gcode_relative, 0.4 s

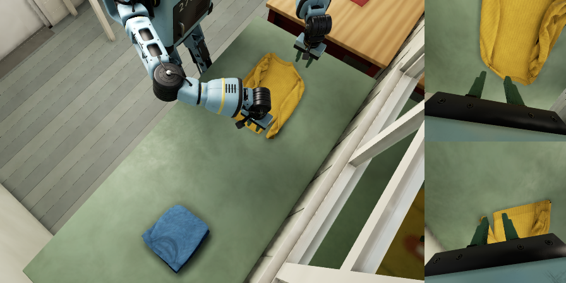R 569 -246 139, -1 2 -100, -100 1 1, 30. L 573 114 169, -1 1 -100, -100 1 1, 40. Base. Camera 749 -710 1180, -24 28 -93, 80 60 -3

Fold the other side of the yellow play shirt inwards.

T1 G91 G1 X-0.3 Y0.2 Z-10.5 A-0.1 B0.3 C0.0 S29.8
T2 G91 G1 X-0.3 Y-0.3 Z-11.2 A0.2 B0.8 C0.0 S39.7
